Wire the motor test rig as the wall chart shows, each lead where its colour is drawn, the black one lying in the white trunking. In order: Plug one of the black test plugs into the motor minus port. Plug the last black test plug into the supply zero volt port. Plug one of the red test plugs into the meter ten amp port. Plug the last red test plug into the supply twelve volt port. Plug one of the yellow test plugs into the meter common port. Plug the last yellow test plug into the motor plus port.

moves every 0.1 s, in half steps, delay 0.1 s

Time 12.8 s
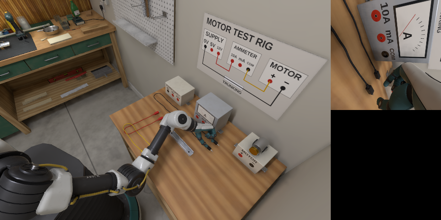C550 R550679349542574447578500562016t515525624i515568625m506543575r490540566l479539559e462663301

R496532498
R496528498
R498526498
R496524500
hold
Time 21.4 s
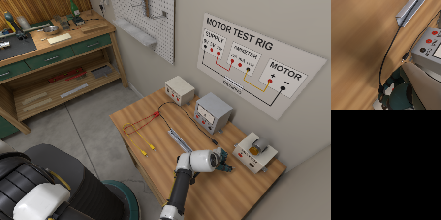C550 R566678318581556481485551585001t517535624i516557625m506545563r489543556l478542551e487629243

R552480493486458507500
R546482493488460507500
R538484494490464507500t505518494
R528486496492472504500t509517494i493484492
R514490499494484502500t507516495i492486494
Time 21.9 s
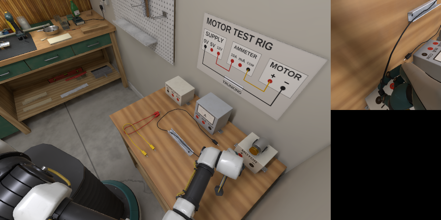C550 R577675318580559499459556572000t510538623i527553625m506545563r489543556l478542551e490628251

hold
Ri494484493
R498496498500500500500i501479491
hold
Rt506518494i499480491
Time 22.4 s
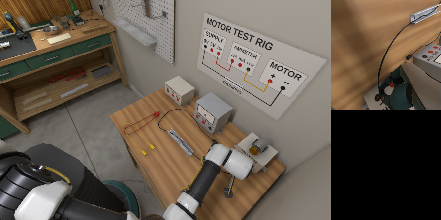C550 R580674318579561505451558565000t509537623i521556626m506545563r489543556l478542551e491630255

hold
Rt505519493
hold
Ri498482492
hold
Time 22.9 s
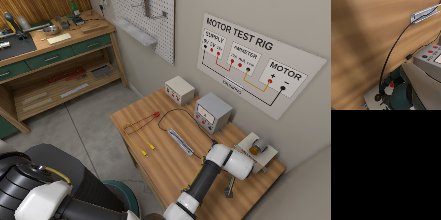C550 R580674318579561506451558565000t508537623i522555626m506545563r489543556l478542551e491630255

hold
Ri503480491
hold
hold
Rt508518494i504480490
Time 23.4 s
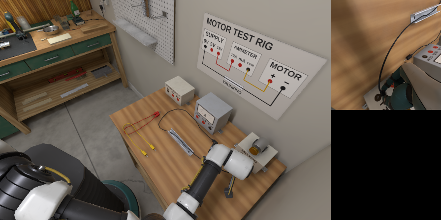C550 R580674318579561505451558565000t505536623i516555625m506545563r489543556l478542551e491630255

hold
hold
Rt507519494i503482492
hold
hold
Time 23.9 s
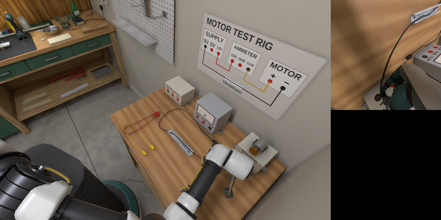C550 R580674318579561505451558565000t505535623i517553624m506545563r489543556l478542551e491630255

hold
Rt507519494
hold
hold
hold
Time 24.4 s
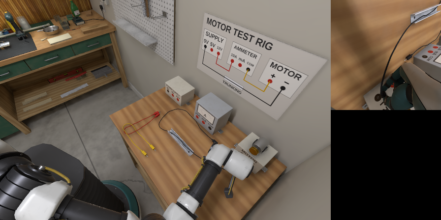C550 R580674318579561505451558565000t503536622i517553624m506545563r489543556l478542551e491630255

hold
hold
hold
hold
hold
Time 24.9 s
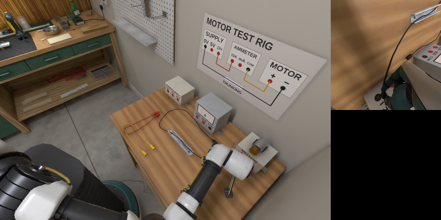C550 R580674318579561505451558565000t501536622i517552624m506545563r489543556l478542551e491630255

hold
hold
hold
hold
hold
hold
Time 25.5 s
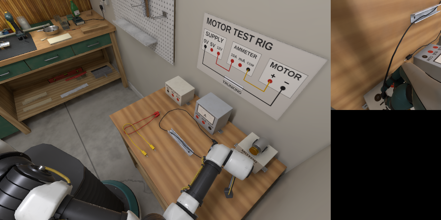C550 R580674318579561505451558565000t501536622i517551624m506545563r489543556l478542551e491630255

hold
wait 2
R494496498504508500500
R492498498508518502500
R490498499512530501500
R488500499516536503500
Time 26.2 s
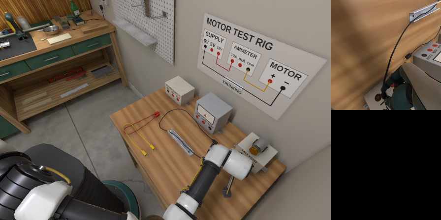C550 R580675318579561503454556569000t501536622i517551624m506545563r489543556l478542551e491630254

R488500499516538503500
R488500499516538503500
R488500499516538501500
R488500501516538501500
R488502499516538503500
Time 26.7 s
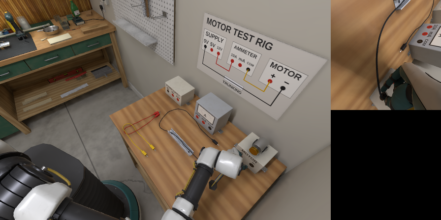C550 R578675317576564487477545586000t501536622i517551624m506545563r489543556l478542551e489630250

R490500499516538503500
R490502499516538503500
R490500499514538503500t516520495
R490500501514538501500
R490500501516540501500
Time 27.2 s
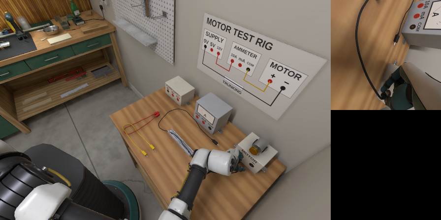C550 R576677316568568473504533594000t501536622i517551624m506545563r489543556l478542551e488634250

R492502500516540499500
R494502500514540497500
R496504504514538493500
R496506506513538491500
R498506506513538491500t512521493i502485493
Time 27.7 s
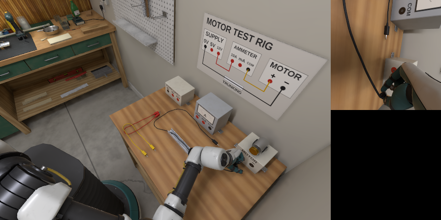C550 R574678316559572462532523592000t503535623i517551624m506545563r489543556l478542551e485642255

R498506506513538491500
R498506504511538491500
R496506506511538491500t512517495
R496506506511538491500
R498506506511536491500
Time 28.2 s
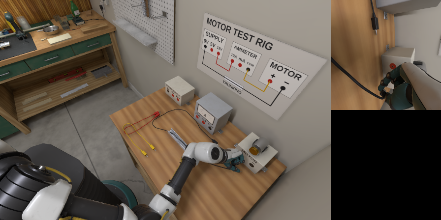C550 R574680317550573453560510579000t504542621i525550624m506545563r489543556l478542551e480651265

R498510504509528491500
R498514502508520494500
R498522500
R498524498
R498518498
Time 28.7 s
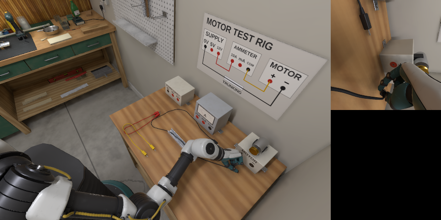C550 R574684318542574448577500563000t504544621i526550624m506545563r489543556l478542551e477655274

Rt512512496i494486493
Rt511505499i493492496m500499502r500499502l501499502
Rt508492502i492505500m500500506r500499503l500499503
Rt511484503i493514500m500499510r500498508l501497507
Rt510487502i497514500m500499509l500498504
